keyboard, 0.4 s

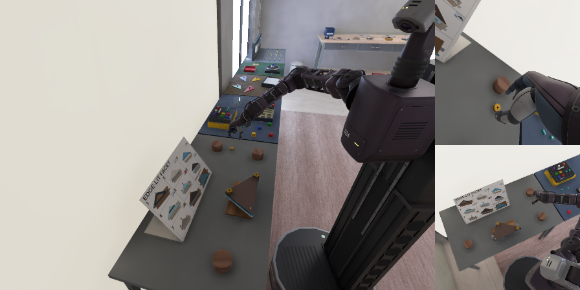R 73 637 945, 0 100 0, -89 0 46, 25, tips 12 14 104, 12 65 106, 5 37 62, -8 34 55, -18 33 50. Base. Camera 1501, -2 59 81, 100 3 0

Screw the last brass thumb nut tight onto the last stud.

> a13 f49 w38 i1 e11 x1
